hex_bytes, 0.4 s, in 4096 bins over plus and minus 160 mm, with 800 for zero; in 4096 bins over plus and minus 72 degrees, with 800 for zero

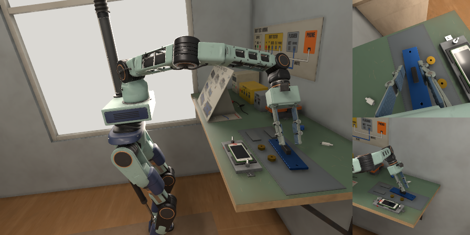R 355 364 615, -4 84 -54, -100 -1 6, 40. Base. Camera 436, -4 36 93, 99 12 0

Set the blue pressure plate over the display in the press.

71D8198407FC81581DB5D800800800
